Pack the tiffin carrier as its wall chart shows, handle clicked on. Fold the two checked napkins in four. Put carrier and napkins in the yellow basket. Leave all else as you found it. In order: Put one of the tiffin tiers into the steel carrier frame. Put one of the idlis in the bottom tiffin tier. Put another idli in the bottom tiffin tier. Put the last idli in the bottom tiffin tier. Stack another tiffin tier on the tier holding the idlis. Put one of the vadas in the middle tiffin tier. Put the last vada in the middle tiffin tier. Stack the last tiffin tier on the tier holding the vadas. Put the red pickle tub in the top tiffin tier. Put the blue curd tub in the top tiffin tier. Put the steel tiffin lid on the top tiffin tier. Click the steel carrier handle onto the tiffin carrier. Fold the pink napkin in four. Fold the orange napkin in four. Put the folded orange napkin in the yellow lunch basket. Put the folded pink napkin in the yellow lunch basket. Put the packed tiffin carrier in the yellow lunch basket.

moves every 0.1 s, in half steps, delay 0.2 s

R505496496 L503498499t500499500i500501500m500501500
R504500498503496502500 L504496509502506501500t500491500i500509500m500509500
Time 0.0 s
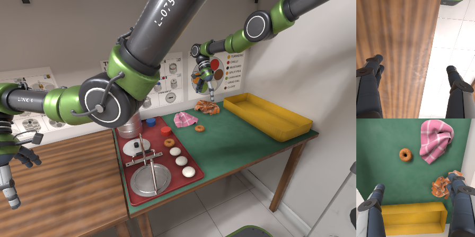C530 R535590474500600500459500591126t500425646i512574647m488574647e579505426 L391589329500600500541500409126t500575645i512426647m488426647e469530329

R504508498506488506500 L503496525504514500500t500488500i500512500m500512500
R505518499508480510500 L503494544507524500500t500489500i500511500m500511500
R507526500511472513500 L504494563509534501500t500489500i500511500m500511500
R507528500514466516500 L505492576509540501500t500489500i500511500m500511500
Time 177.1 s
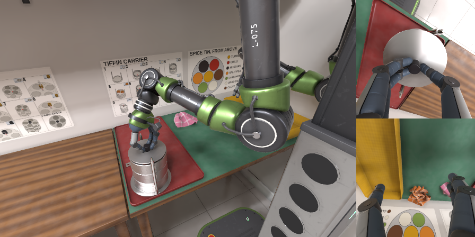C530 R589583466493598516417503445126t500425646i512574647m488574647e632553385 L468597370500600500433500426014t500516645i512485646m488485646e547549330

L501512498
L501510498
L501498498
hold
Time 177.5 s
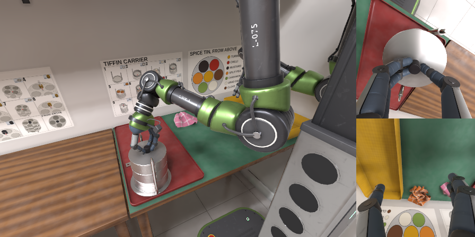C530 R589583466493598516417503445126t500425646i512574647m488574647e632553385 L468599370500600500433500426014t500516645i512485646m488485646e547549330

hold
hold
hold
hold
Lt500487495i500511496m500511496
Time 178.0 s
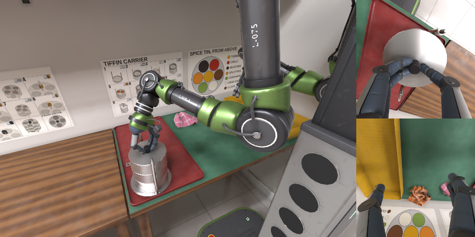C530 R589583466493598516417503445126t500425646i512574647m488574647e632553385 L468599370500600500433500426014t500516645i512485646m488485646e547549330

Lt500495499i500505499m500505499
L500500500t500501500i500499500m500499500
Lt500502500i500498500m500498500
L501500498500498500500t500503500i500497500m500497500
L501500498t500503500i500496500m500496500
Lt500509500i500491500m500490500
Lt500510500i500491500
Lt500510500i500494500
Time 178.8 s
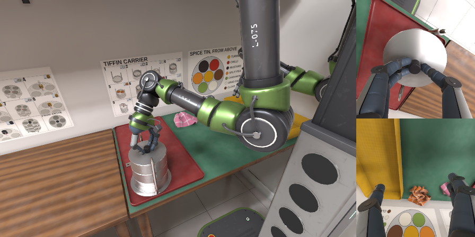C530 R589583466493598516417503445126t500425646i512574647m488574647e632553385 L468599370500600500433500426020t500519645i512482646m488482646e547549330

Lt500505500i500497500m500496500
Lt500500501m500497500
Lt500498500m500499500
L503488499t500508500i500488500m500489500
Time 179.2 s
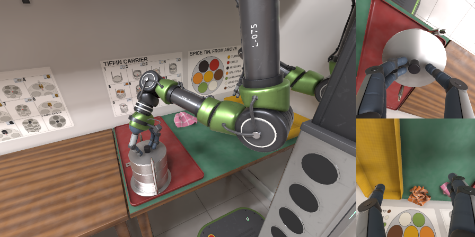C530 R589583466493598516417503445126t500425646i512574647m488574647e632553385 L468599370500600500433500425039t500530645i512474646m488473646e547549330

L505470503t500517499i500484500m500485500
L517454515500502500500t500515500
L535450538t500508500
L553458558500504500500t500501500m500497500
L562474575500506500500
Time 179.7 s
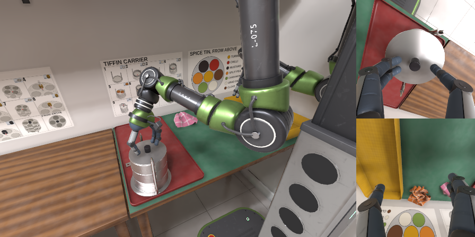C530 R589583466493598516417503445126t500425646i512574647m488574647e632553385 L468595371500600500433500426064t500542645i512461647m488461647e547549330

L558494585500512500500
L545516591500522500500
L530532596501530498500
L520544597499534497500
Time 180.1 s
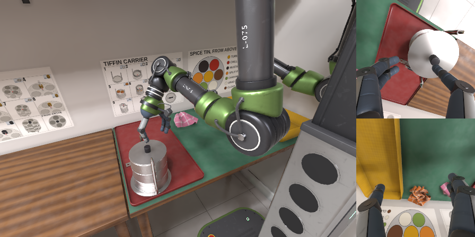C530 R589583466493598516417503445126t500425646i512574647m488574647e632553385 L477590382499600500431499428068t500543645i512459646m488458646e541550327

L514550595501534498500
L513558590501534498500
L510570576502532497500
L505584553503526495500
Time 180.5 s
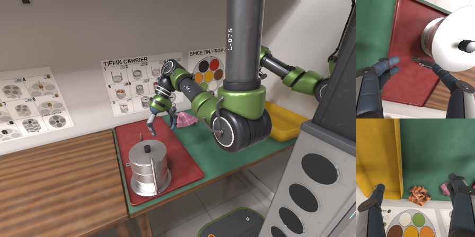C530 R589583466493598516417503445126t500425646i512574647m488574647e632553385 L481596398500600499419499441068t500543645i512458646m488458646e533552332

L502598532506522494500
L501606517506518494500
L501608510506516494500
L499608506
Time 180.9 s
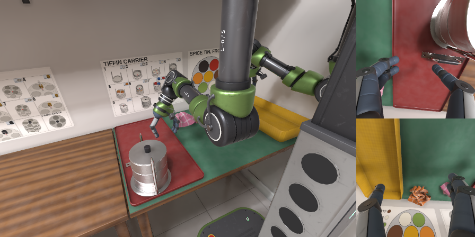C530 R589583466493598516417503445126t500425646i512574647m488574647e632553385 L482609409502600500411501455068t500543645i512458646m488458646e530553337

L499598502502506497500
L500578500
L501550498500502500500
L501526498
